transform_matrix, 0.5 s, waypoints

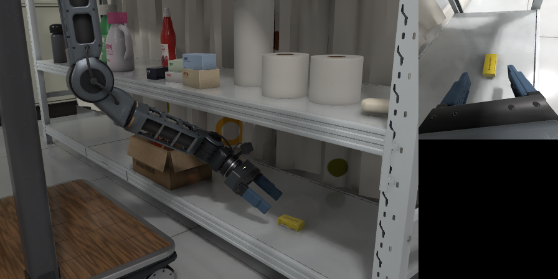R 655 -297 169, 33 -76 -56, -92 -38 -2, 76. Camera -89 -991 631, 59 76 -28, 78 -62 -2
matrix: 0.200 -0.923 0.329 0.655 -0.525 -0.384 -0.759 -0.297 0.827 -0.020 -0.561 0.169; gripper: 0.076

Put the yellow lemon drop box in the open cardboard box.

matrix: 0.260 -0.908 0.329 0.668 -0.582 -0.419 -0.697 -0.334 0.771 -0.010 -0.637 0.149
